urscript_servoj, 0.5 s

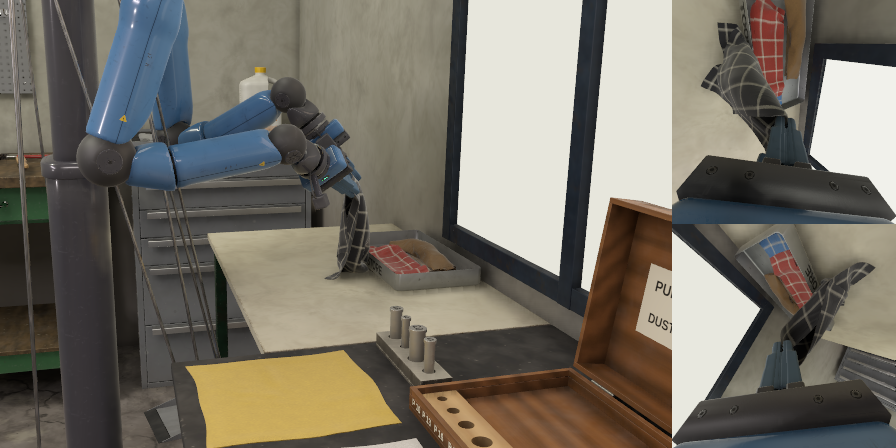R joints -6 -28 127 34 -47 -83, 422 -86 1016, 72 49 -49, -69 41 -60, 2. L joints -42 -4 122 -17 -82 -66, 447 -26 1031, 61 -16 -77, 75 -19 63, 2. Torso joints 786. Base. Camera -31 -1522 1289, 27 93 -23, 96 -28 1
servoj([-0.1086, -0.4901, 2.2159, 0.6013, -0.8136, -1.4532]) # right
rq_move(250) # right
servoj([-0.7291, -0.0710, 2.1348, -0.2949, -1.4378, -1.1504]) # left
rq_move(249) # left
set_torso([0.786])
set_base([0.000, 0.000, 0.0000])

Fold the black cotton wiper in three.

servoj([-0.0227, -0.4133, 2.2357, 0.6399, -1.0518, -1.5552]) # right
rq_move(255) # right
servoj([-0.7259, -0.0507, 2.1362, -0.3102, -1.4976, -1.1283]) # left
rq_move(240) # left
